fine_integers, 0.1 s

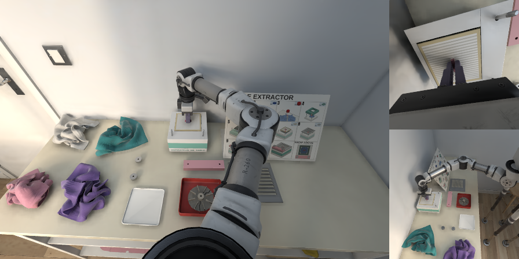R 869 57 108, 0 0 -100, -100 -3 0, 7. Base. Head 2 46. Camera 251 3 675, 70 3 -72, 4 -100 0
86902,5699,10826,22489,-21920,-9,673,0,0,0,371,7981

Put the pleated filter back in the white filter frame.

86902,5695,10012,22488,-21921,-6,17,1,0,0,362,7970
